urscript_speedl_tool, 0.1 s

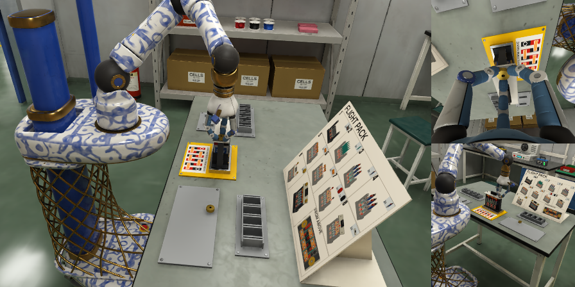R 39 521 886, 1 99 10, -72 -6 69, 18, tips 0 -17 146, 15 8 146, -15 9 146. Base. Camera 658, 2 53 85, 100 -4 0

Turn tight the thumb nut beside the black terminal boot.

speedl(in_tool([0.007, 0.003, 0.001, -0.02, -0.06, 0.25]), a=5)
rq_move(249)
set_thumb([0.000, 0.000, 0.000])
set_index([0.000, 0.000, 0.000])
set_middle([0.000, 0.000, 0.000])
set_base([0.000, 0.000, 0.00])
